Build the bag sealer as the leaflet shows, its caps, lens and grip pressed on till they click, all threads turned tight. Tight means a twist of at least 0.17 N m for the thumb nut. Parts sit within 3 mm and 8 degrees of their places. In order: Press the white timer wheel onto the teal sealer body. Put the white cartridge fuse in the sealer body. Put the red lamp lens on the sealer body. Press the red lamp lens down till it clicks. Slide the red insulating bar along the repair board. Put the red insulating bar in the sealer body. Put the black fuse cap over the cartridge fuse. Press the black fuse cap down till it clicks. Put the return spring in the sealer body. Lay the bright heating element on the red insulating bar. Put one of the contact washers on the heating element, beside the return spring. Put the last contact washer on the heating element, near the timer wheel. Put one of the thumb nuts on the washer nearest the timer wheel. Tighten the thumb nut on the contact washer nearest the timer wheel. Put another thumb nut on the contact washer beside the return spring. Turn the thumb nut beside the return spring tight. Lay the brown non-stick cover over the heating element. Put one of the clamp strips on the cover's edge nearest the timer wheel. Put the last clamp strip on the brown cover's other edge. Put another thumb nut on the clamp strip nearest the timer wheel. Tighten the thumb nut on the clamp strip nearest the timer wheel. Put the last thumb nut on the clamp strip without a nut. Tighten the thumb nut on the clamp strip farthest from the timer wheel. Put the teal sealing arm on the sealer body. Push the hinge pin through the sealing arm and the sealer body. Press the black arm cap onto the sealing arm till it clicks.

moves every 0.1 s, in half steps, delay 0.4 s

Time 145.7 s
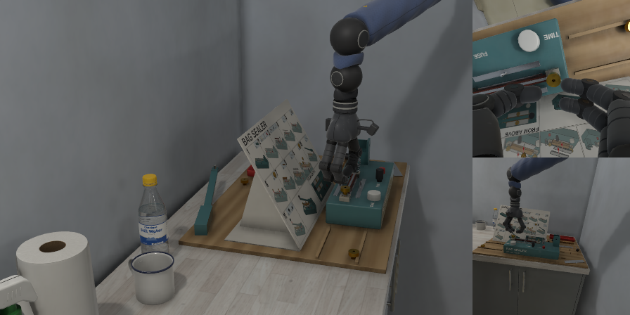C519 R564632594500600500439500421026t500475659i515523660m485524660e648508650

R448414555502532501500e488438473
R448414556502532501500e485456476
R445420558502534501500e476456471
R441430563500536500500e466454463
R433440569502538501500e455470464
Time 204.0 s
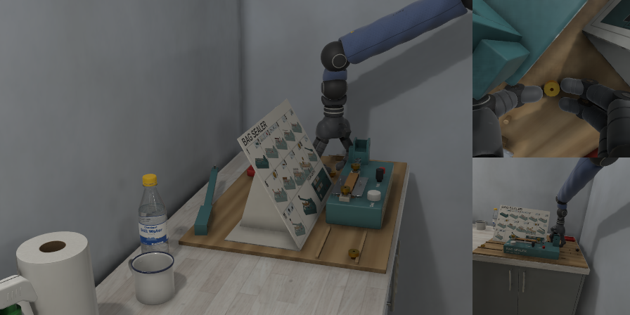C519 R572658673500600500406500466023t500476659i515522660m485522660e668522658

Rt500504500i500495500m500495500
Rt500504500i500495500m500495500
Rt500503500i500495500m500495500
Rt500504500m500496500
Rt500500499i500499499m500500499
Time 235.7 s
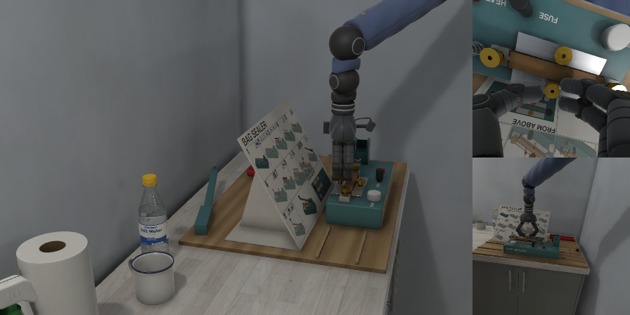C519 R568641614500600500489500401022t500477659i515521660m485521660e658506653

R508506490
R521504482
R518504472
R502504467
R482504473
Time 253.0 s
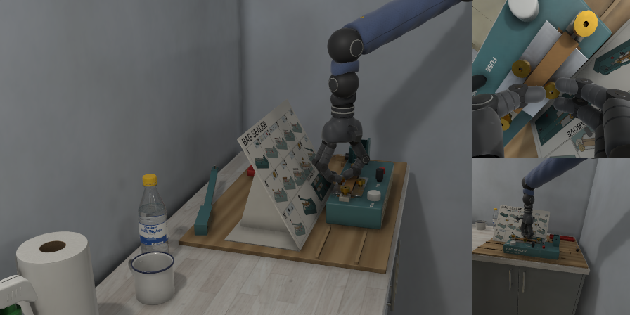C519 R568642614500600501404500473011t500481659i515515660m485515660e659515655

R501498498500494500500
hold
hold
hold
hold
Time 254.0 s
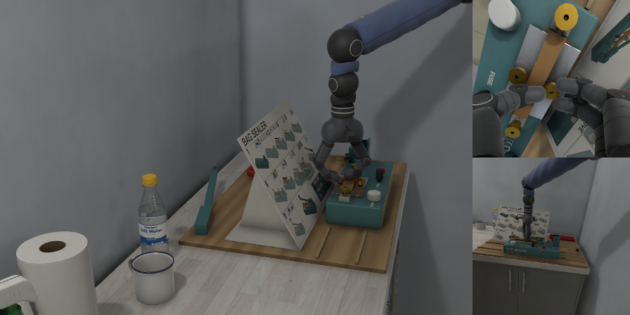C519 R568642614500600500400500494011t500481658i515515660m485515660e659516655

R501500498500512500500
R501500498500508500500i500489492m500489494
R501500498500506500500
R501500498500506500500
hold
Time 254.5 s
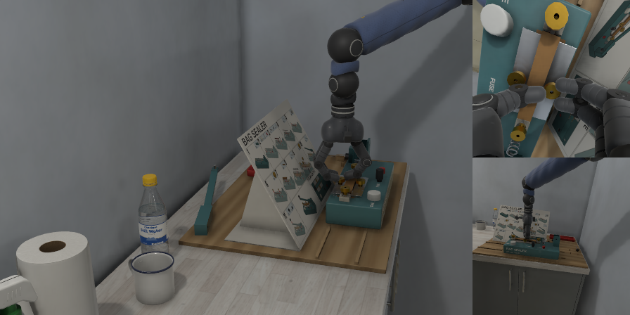C519 R568642614500600500400500506011t500481658i515515660m485515660e659517655

R501498498500500500500
hold
hold
hold
hold
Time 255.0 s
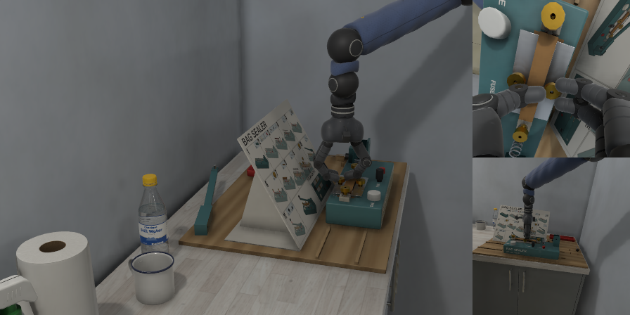C519 R568642614500600500400500508011t500481658i515515660m485516660e659517655

Rt500509496i500492495m500492496
Rt500503499i500498499m500497499
Rt500499500i500501500m500501500
Rt500497500i500503500m500502500
Rt500496500i500504500m500504500
Rt500495500i500505500m500505500
Rt500498500i500504500
Ri500503500m500503500
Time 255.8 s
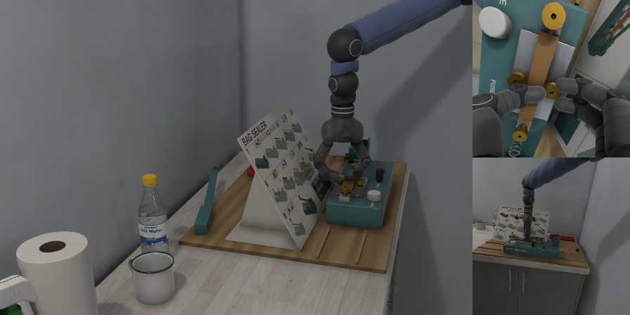C519 R568642614501600500400500508012t500481658i515515660m485516660e659517655

R501490496
R499474496
R494452498t500496500i500505500m500505500
R480430508t500491501i500510500m500509500
R467416517e490456491
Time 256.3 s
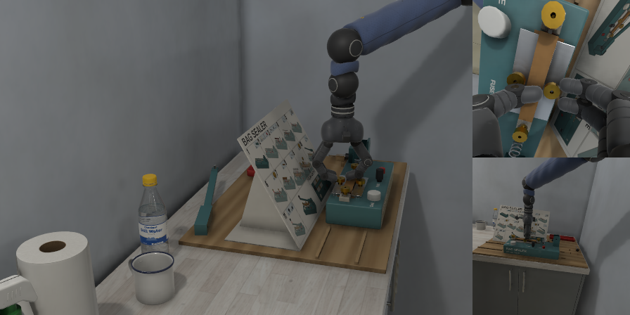C519 R568642614500600500400500508022t500476658i515521660m485521660e659517655

R456408519t500495500e482448486
R453406520
R453406520m500501500e476436477
R455406521e473404466
R453404522e471398459
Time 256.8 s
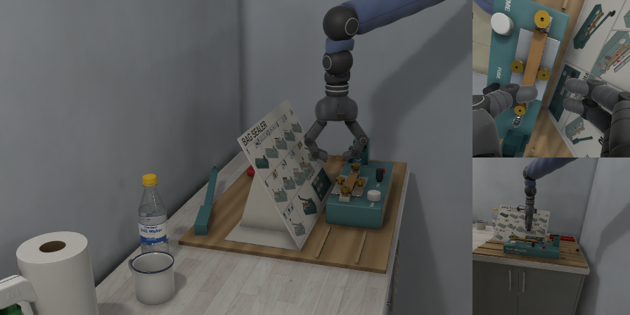C519 R563626617500600500400500508038t500469659i515530660m485529660e660510654

R447406520e465402453
R436416515e453424451
R423426510
R409448502
R399468492
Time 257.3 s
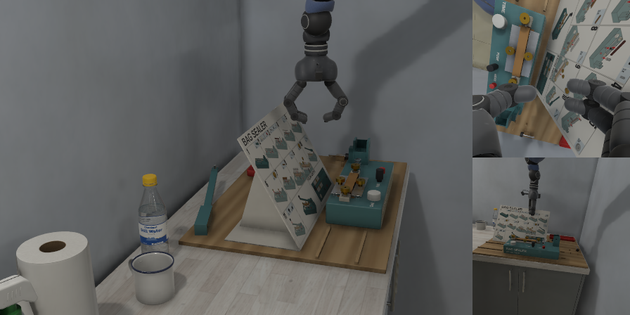C519 R550601623500600500400500508040t500468659i515531660m485531660e653488647

R396486484e404508447
R395494480e402510440
R396504476501500503500e404522441
R399514475e402534438
R408534472e407546442
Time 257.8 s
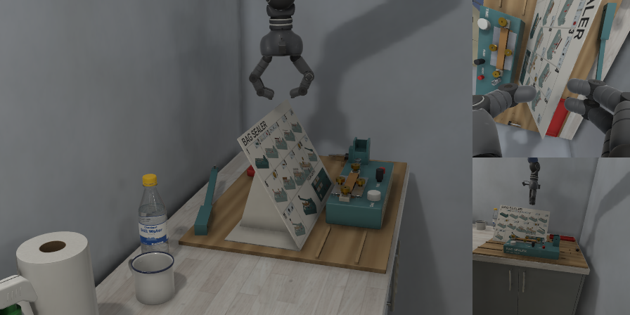C519 R526587625501600499400501508040t500468659i515531660m485531660e635476633

R420558467e414558448
R438578465e431562460
R455590464
R466596463
R470598465
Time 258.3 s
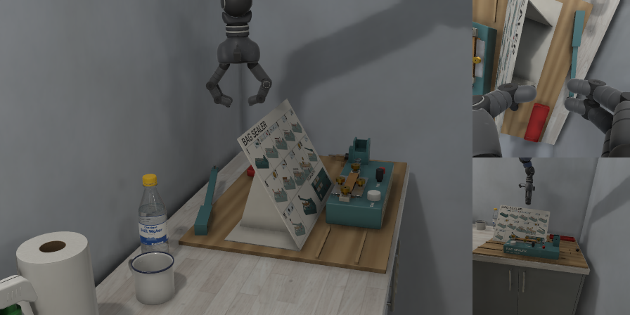C519 R501590620501600499400501508040t500468659i515531660m485531660e609482616

R470600465
R468598462
R470596463
R472594463
R475584468
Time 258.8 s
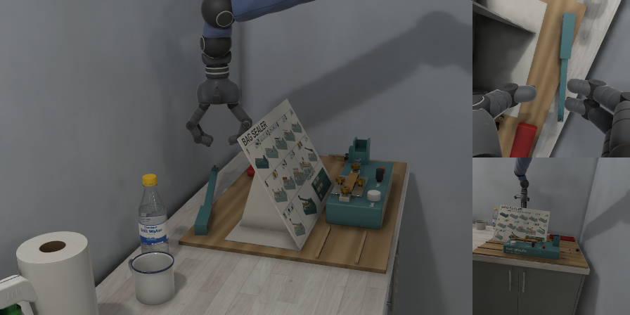C519 R487617610501600500400501508040t500468659i515531660m485531660e595498608

R479568474
R485548480
R490532484
R497514491
hold
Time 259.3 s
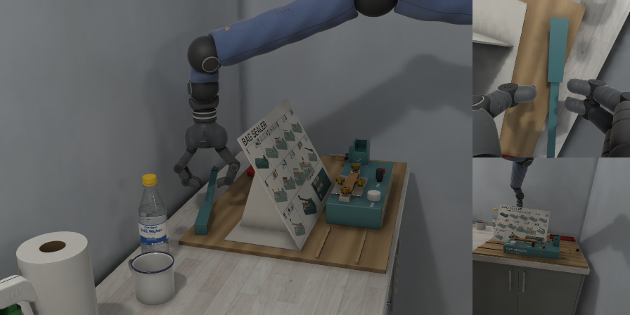C519 R478642602501600500400501508040t500468659i515531660m485531660e584518600

R501496498
hold
R501500496
R501512496
R501526496
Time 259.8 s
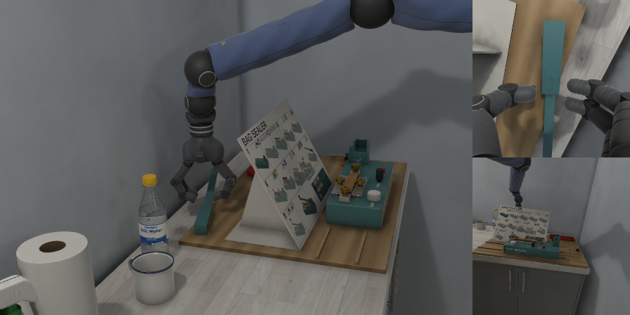C519 R476649599500600500400500508040t500468659i515531660m485531660e581525597

R501538496
R501542496e485538480
R503536497e489530482
R503522497
R503510497
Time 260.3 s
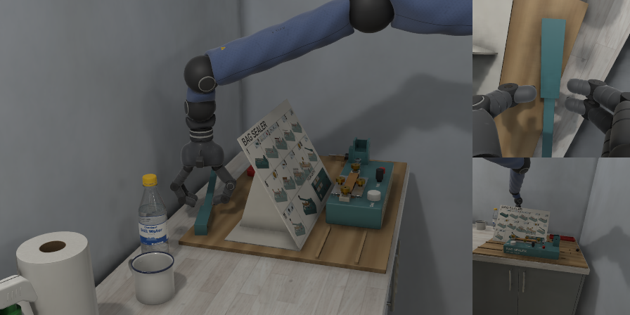C519 R476653599500600500400500508040t500468659i515531660m485531660e581527596

hold
hold
Rt500505500i500496500m500496500
Ri500495500m500495500
Rt500505500i500495500m500495500
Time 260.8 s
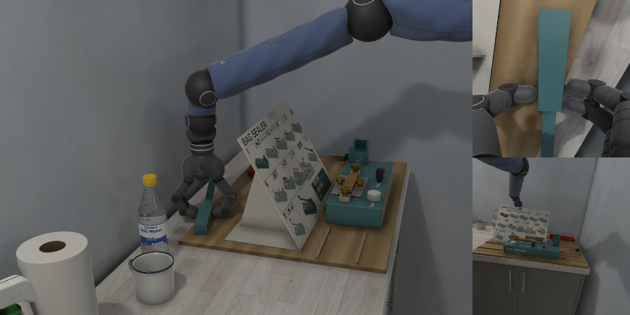C519 R476660599500600500400500508040t500468659i515531660m485531660e580532594

Rt500499500i500495500m500495500
Rt500497500i500495500m500495500
Rt500499499i500499499m500499499
Rt500507497i500495498m500495497
Rt500515493i500491495m500490494
Rt500517492i500488494m500487494
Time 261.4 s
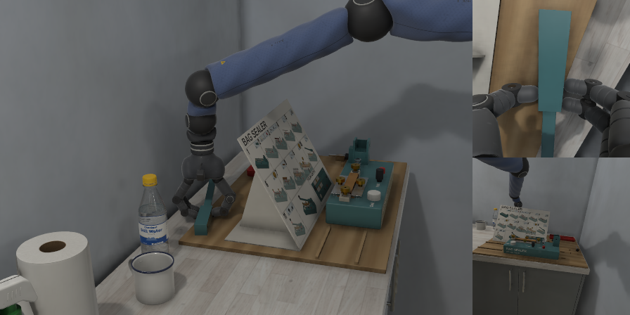C519 R476660599500600500400500508031t500472659i515526660m485525660e580532595

Rt500514493i500489495m500488495
Rt500515494i500487495m500486495
Rt500514494i500488495m500487495
Rt500513495i500489496m500488496
Rt500512495i500490496m500489496
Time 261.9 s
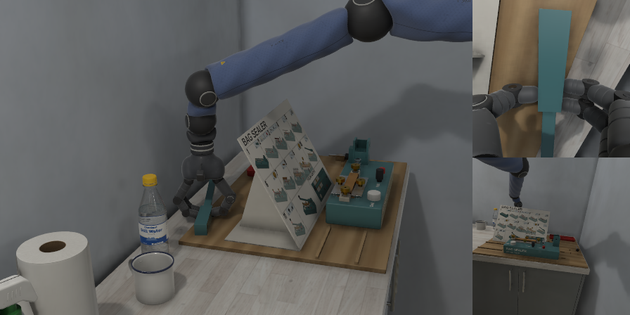C519 R476661599500600500400500508026t500474657i515523659m485523659e580532595

Rt500511495i500491496m500490496
R503484497t500510496i500492497m500491497
R503464497t500509496m500492497
R503434499i500493497
R504404499t500508497
R506388496m500493497e506438502
R508384496e505434497
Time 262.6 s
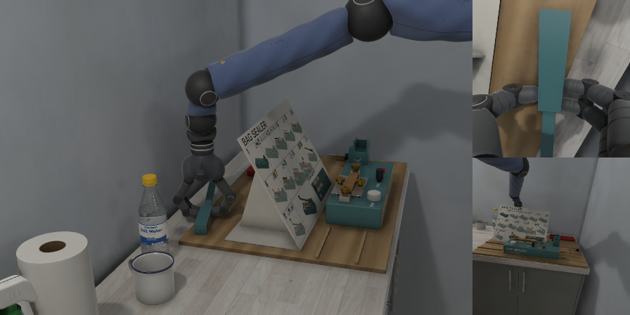C519 R476660599500600500400500508026t500474658i515523659m485523660e580532595

R507382498i500494497e504436493
R507382498t500508496e505438491
R508382496e506440489
R509380499e503440484
R509382499e504444482
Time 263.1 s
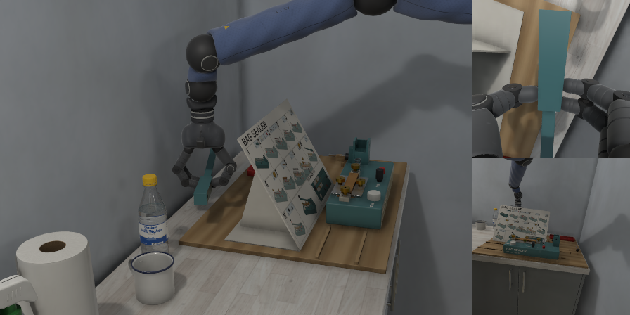C519 R477636599499600500400499508027t500473659i515523660m485523660e584515599

R511384499501498498500e505442478
R523388499501492498500e518424483
R544396502500484500500e535416501
R571416509500474500500e556426529
R596446515501462498500e572442551
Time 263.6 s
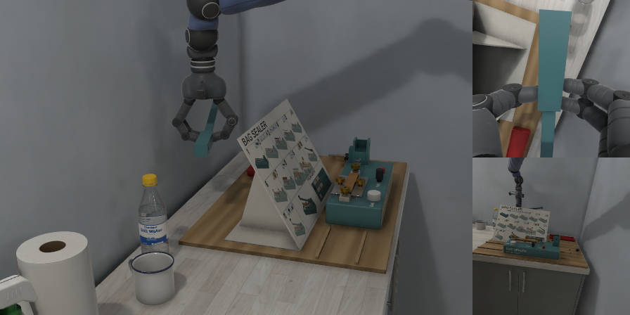C519 R479605599499600500400499508027t500473658i515523660m485523660e589496600

R608474519499454497500e581456560
R612490518499448497500e586462560
R611498515499440497500e583478561
R605498514499434497500
R601498514499432497500
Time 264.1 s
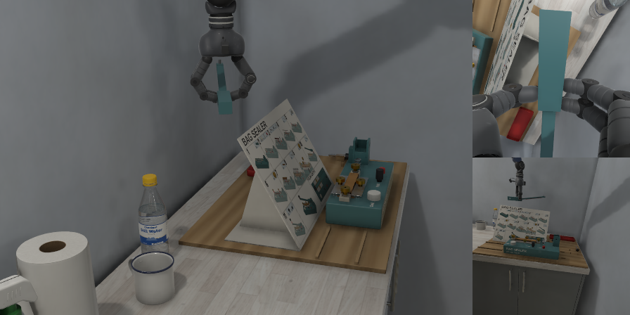C519 R494582602499600501401499488027t500473658i515523660m485523660e604474606

R590498513501432498500
R584496513501432498500e563476525
R580496512499432497500e560482524
R578496511499432497500e562492529
R578498511501432498500e563512540
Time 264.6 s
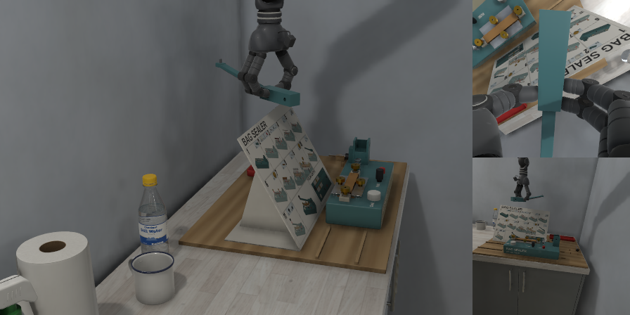C519 R523581607499600500422499437027t500473658i515523660m485523660e629465623

R580498514501432498500e564520542
R579500516501432498500e565510534
R575508521501430498500e561502524
R572522524499432497500e558522534
R569542533499434497500e555548543
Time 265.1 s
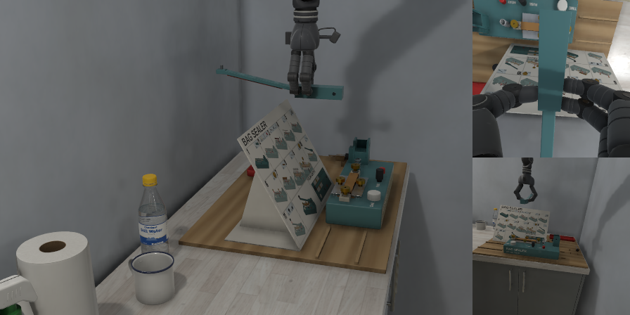C519 R545581611499600501476500403027t500473658i515523660m485523660e649461631

R563560544501436498500e551554544
R557574550501440498500e546572547
R550578552500444500500e541572543
R546582553500446500500e539576540
R544580550502448501500e538578538
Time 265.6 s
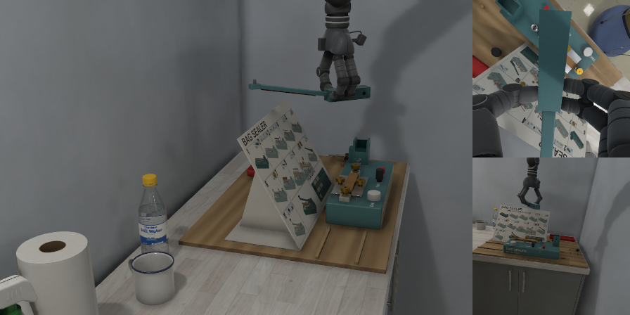C519 R563586617499600500534500406027t500473658i515523660m485523660e667466641

R544576546502452501500
R539564542502456501500e534560524
R529548533502466501500e529562522
R522534522500476500500e516544514
R513518513500486500500
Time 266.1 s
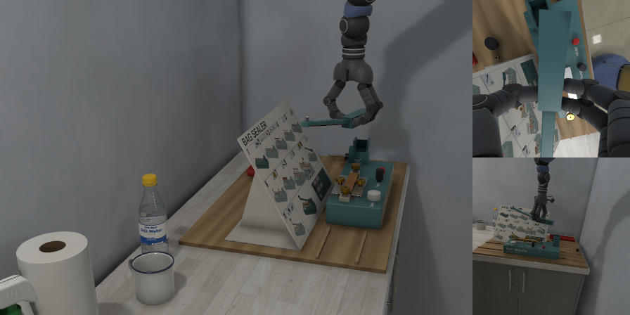C519 R577608633500600499578500437027t500473658i515523660m485523660e679485652

hold
hold
hold
R501494496502500501500
hold
